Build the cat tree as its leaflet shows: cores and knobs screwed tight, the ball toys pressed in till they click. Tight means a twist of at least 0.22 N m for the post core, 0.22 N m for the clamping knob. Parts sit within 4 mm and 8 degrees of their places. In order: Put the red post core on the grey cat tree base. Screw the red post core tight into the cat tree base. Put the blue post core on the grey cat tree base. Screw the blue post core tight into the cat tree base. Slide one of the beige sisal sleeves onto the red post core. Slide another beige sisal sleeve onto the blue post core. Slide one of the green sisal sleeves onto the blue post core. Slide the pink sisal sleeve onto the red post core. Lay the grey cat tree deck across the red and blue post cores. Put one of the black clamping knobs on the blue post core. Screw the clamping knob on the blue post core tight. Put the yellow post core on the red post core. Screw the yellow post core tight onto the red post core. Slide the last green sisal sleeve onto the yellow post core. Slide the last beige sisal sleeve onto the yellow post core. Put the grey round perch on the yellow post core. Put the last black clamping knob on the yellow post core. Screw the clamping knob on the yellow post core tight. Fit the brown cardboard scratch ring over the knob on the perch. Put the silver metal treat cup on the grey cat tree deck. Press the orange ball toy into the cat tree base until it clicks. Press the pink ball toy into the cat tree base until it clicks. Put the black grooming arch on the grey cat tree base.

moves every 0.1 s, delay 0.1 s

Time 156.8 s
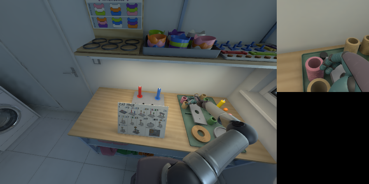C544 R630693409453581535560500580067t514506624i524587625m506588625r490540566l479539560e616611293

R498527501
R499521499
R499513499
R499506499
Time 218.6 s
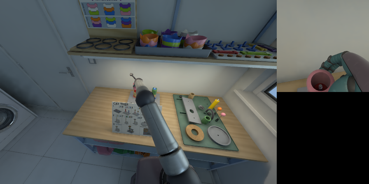C544 R492669451456583534560499580049t515514625i524577625m506578625r490543556l478542551e508594329

R501521498t501527494m500486496
R501515498t501521496i499491499m500489497
R501508499t500507499i500497499m500496499
Rt500499500i500501500m500501500
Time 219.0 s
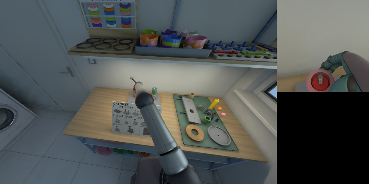C544 R492676451456583534560499580049t515514624i524578626m506578625r490543556l478542551e507597330

R501501499t500497500i500503500m500503500
Rt500495500i500505500m500505500
Rt500493500i499508500m500508500r500499502l501498502
Rt500495500m500506500r500498506l501497504
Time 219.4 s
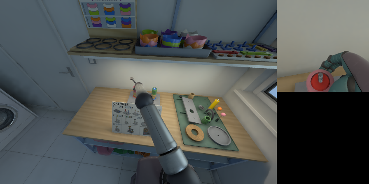C544 R492677451456583534560499580058t515510624i524582625m506583625r490543556l478542551e507598330

Rt500498500m500503500r500499504l500499504
Ri500501500l500499503
Rr500500502
Rl500500502
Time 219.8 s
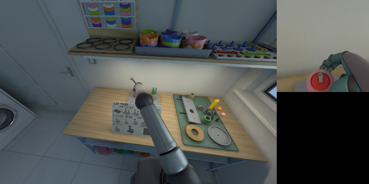C544 R492677451456583534560499580066t515506624i523587626m506587625r490541562l478539556e507598330

Rl501500502
Rr500500502
Rl500500502
Rr500500502l500500502
hold
Rr500499501
R501497499r500499501
R501489498
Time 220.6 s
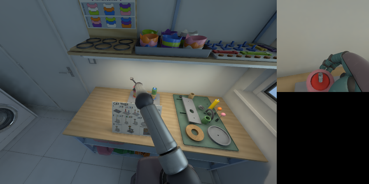C544 R492677451456583534560499580066t515506624i523587626m506587625r490540565l479539559e507598330

R501480498
R501474498
R501473498
R501479499
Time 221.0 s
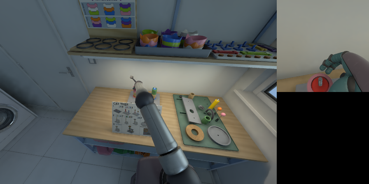C544 R492671451456583534560499580066t515506624i523587626m506587625r490540566l479539559e508594329

hold
hold
hold
hold
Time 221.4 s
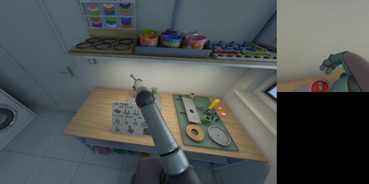C544 R492668451456583534560499580066t515506624i523587626m506587625r490540566l479539559e508592328

hold
Rt500495500i500507499m500503500r500500501
Rt499481498i500522494m500514497r499502516l501499507
Rt499469492i498530489m499528492r497523541l499505528
Rt501465483i498534483m498536485r496564545l494539544
Rt502476484i498522487m498525488r496587520l489578523
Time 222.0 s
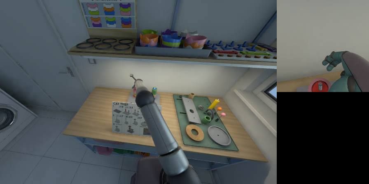C544 R492668451456583534560499580096t514482620i522613618m506608620r488550597l481540579e508592328

Rt500488490i499512492m499513492r500566497l492579494
Rt500494494m500506496l499543482
Rr502509494l501514486
R501497498t500501500i500499501m500501500r501500501l501503497
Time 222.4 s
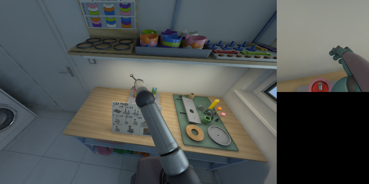C544 R492668451456583534560499580096t515464607i521630607m504629609r487629606l469620589e508592328

R501489498t500505503i500497502m500498501
R504477498t500502502i500497502m500498502r500498502
R514464494499502500500t500505504i500496503m500498501
R528456490497505499500t500499499i500501500m500501500
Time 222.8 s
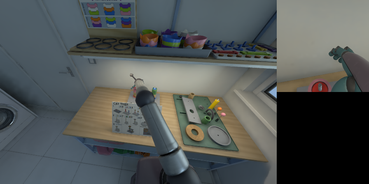C544 R492664451456583534560499580096t515467609i521627609m504628610r488628607l470623586e509589327

R546466483495508499500t500504503i500498502m500498501
R561481478493511499500t500498499i500501500m500500501
R572497474491513500500
R576506473491514500500i500501499m500501500
